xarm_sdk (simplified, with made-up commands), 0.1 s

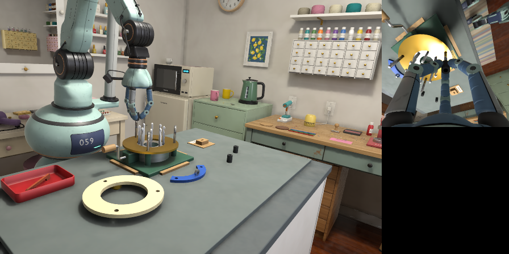R 378 0 145, 0 0 -100, -50 87 0, 13, tips 0 -14 147, 13 7 147, -12 7 147. Base. Camera 1036 -553 334, -59 76 -25, 78 63 7
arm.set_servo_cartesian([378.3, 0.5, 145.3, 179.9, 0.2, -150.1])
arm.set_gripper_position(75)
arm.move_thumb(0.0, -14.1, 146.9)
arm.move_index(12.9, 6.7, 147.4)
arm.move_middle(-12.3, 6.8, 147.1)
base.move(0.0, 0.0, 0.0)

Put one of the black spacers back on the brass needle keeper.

arm.set_servo_cartesian([378.3, 0.5, 140.3, 179.9, 0.2, -150.1])
arm.set_gripper_position(0)
arm.move_thumb(0.0, -8.4, 144.3)
arm.move_index(4.0, 1.9, 142.7)
arm.move_middle(-3.7, 3.0, 142.7)
base.move(-0.1, 0.0, 0.0)
